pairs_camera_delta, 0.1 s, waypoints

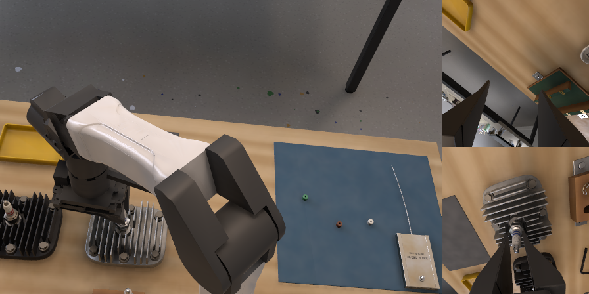R -157 107 832, -13 56 82, -12 81 -57, 21. L -569 -42 816, 11 10 99, -92 39 6, 75. Camera 832, 12 -56 -82

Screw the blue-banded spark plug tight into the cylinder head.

R: position x=+0 y=-2 z=+1 rotation rx=+6.4 ry=-28.3 rz=-41.9 | L: position x=+0 y=+0 z=+0
